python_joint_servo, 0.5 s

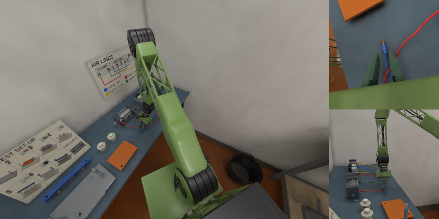R joints -2 54 129 -112 -32 -5, 604 141 37, -27 49 -83, 88 47 0, 24. Torso joints 805. Base. Head -23 47. Camera 12 162 877, 63 -27 -73, -39 -92 0
arm.servo_j([-0.039, 0.951, 2.248, -1.952, -0.567, -0.090])
arm.gripper.move(0.024)
torso.move(0.805)
base.move(0.000, 0.000, 0.000)
head.move(-0.403, 0.815)

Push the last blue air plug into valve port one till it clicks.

arm.servo_j([-0.070, 0.999, 2.251, -1.842, -0.553, -0.183])
